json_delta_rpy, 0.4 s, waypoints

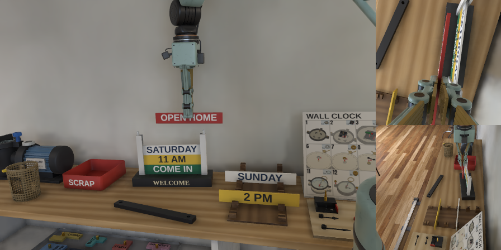R 578 -558 291, 2 0 -100, 13 -99 0, 4. Camera 258 482 463, 29 -94 -20, -96 -29 -5

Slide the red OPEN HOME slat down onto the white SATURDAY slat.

{"arm": {"position": {"x": 89.5, "y": -40.3, "z": -23.3}, "rotation": {"roll": 0.2, "pitch": -1.7, "yaw": 1.3}, "grip": 0.00}}
